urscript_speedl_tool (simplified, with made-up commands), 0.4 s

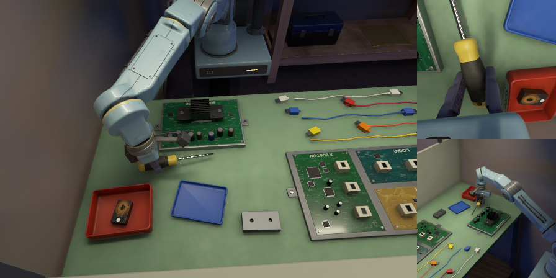R -142 530 321, 17 98 -6, 27 -10 -96, 31. Camera 570, -2 79 61, 100 3 0

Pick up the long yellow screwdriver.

speedl(in_tool([0.058, 0.028, -0.226, -0.12, -0.68, -0.26]), a=5)
rq_move(254)
